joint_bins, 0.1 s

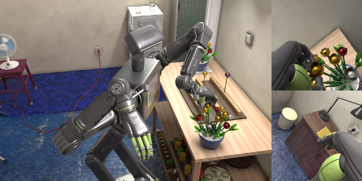R joints 91 113 -32 129 -82 112 -132, 200 -460 433, -1 0 -100, 82 -57 0, 96, tips 15 -12 123, 21 106 124, 4 106 125, -13 107 122, -28 104 102. L joints 133 7 -114 125 89 -95 139, 378 69 290, 14 18 -97, -82 -52 -21, 15, tips 17 -24 106, 17 -66 108, 6 -43 73, -10 -40 65, -22 -39 59. Torso joints 449. Base. Camera 472 -1177 1149, -31 79 -53, 93 36 -2

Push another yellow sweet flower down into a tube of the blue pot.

128 128 128 128 128 128 128 255 128 128 128 128 128 128 128 128 128 128 128 128 128 128 128 124 127 124 129 123 130 132 38 128 128 128 128 128 128 128 128 128 128 128 128 128 128 128 128 128 128 128
